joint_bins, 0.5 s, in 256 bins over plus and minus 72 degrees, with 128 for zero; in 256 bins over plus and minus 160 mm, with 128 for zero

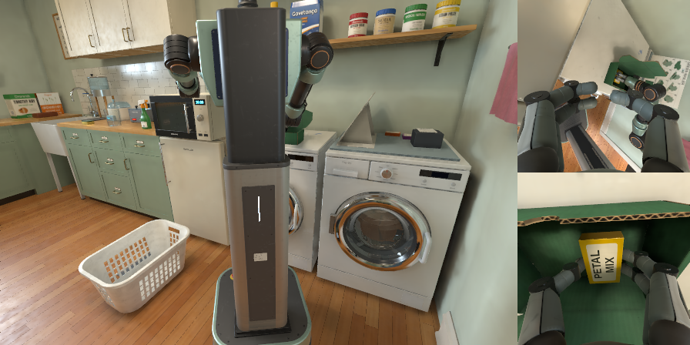R joints 34 -9 74 -14 -98 -59, 627 -190 888, 18 -10 -98, 49 87 0, 47, tips 0 -33 146, 12 31 147, -12 31 146. L joints 65 7 63 45 -111 105, 687 152 1179, 19 -61 -77, -12 -79 60, 16, tips 0 17 130, 12 -16 130, -12 -16 131. Torso joints 745. Base. Camera -844 45 1195, 93 -7 -35, -8 -100 -3

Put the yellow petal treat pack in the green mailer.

127 128 126 128 131 129 103 128 118 130 128 136 129 128 137 129 128 128 128 128 128 128 33 128 128 128 128 128 128 128 128 128 128 128 128 128
